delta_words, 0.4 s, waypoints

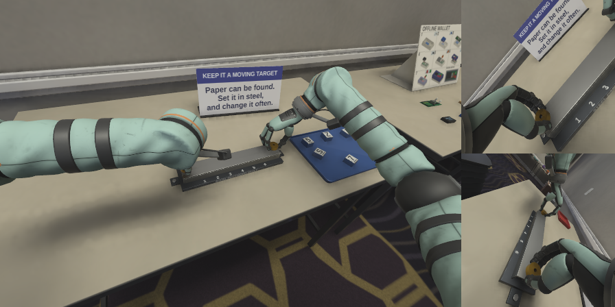R 152 371 417, -1 100 1, -100 0 -9, 18, tips 13 23 104, 21 54 105, 6 55 105. L -84 371 318, 0 100 1, 31 1 -95, 18, tips 15 -24 104, 21 -54 105, 6 -56 105. Base. Head -14 27. Camera 1219, 5 70 71, 100 -7 0

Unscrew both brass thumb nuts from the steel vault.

R up 1 tipaway 0 close 13t500499500i501500500m500500501 L near 1 close 7t500501500i500499500m501500500 B500500500 E501500
